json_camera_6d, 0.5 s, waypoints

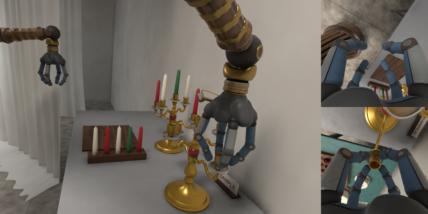R 165 137 539, -13 96 23, 98 16 -13, 39, tips 0 -29 179, 29 0 179, 0 30 179, -29 0 178. L -649 -151 1191, -11 97 24, -5 -24 97, 59, tips 0 40 179, 39 0 179, 0 -39 179, -39 0 179. Camera 468, 11 -97 -24
{"right": {"position": [0.165, 0.137, 0.539], "rotation": [0.163, -0.213, 0.963, 0.978, 0.160, -0.131], "gripper": 0.039, "thumb": [0.000, -0.029, 0.179], "index": [0.029, 0.000, 0.179], "middle": [0.000, 0.030, 0.179], "ring": [-0.029, 0.000, 0.178]}, "left": {"position": [-0.649, -0.151, 1.191], "rotation": [-0.993, -0.091, -0.073, -0.049, -0.244, 0.969], "gripper": 0.059, "thumb": [0.000, 0.040, 0.179], "index": [0.039, 0.000, 0.179], "middle": [0.000, -0.039, 0.179], "ring": [-0.039, 0.000, 0.179]}}

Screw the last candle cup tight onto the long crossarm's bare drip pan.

{"right": {"position": [0.165, 0.136, 0.539], "rotation": [-0.700, -0.251, 0.669, 0.704, -0.080, 0.706], "gripper": 0.040, "thumb": [0.000, -0.029, 0.179], "index": [0.030, 0.000, 0.179], "middle": [0.000, 0.030, 0.179], "ring": [-0.030, 0.000, 0.178]}, "left": {"position": [-0.649, -0.151, 1.191], "rotation": [-0.993, -0.091, -0.073, -0.049, -0.244, 0.968], "gripper": 0.059, "thumb": [0.000, 0.041, 0.179], "index": [0.039, 0.000, 0.179], "middle": [0.000, -0.039, 0.179], "ring": [-0.039, 0.000, 0.179]}}
